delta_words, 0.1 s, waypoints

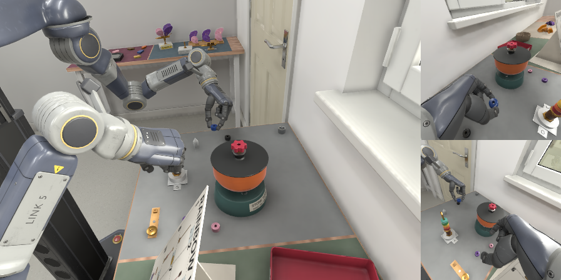R -126 342 404, -15 93 34, 92 0 39, 29, tips 15 16 124, 15 77 125, 7 44 74, -10 40 66, -21 39 59. L -22 455 714, -25 87 -43, -86 1 52, 9, tips 15 -28 124, 16 -60 125, 7 -44 64, -10 -41 57, -22 -41 52. Base. Camera 585, -5 58 81, 100 8 0

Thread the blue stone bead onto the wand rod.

R right 0 tipaway 0 close 1t500500500i500499500m500500500r500500499l501500499 L left 18 up 16 near 15 cw 1 close 9t502485496i502514495m500500499r500500500l500499499 B499500500
